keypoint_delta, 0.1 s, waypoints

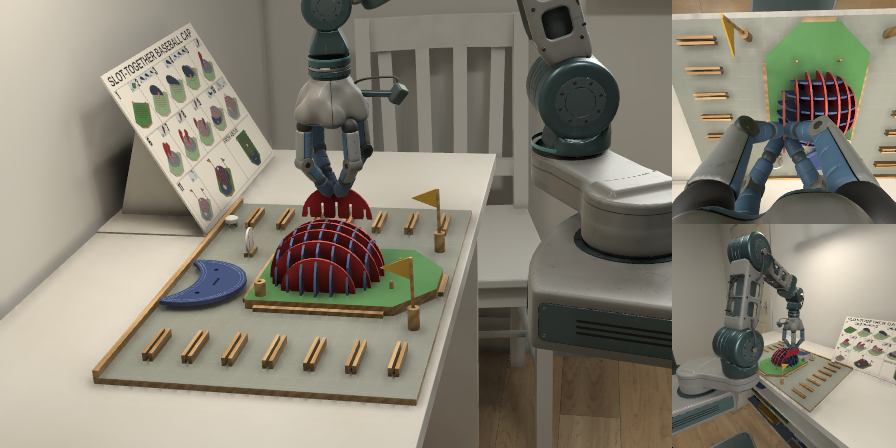R -26 530 1526, 0 100 0, -85 0 -52, 6, tips 0 -12 157, 12 0 157, 0 13 157, -12 0 157. Base. Camera 1426, -2 36 93, 100 5 0

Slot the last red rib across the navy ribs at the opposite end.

R498504498492500498502500503t500507497i488500494m500489494r511500494 B500500500
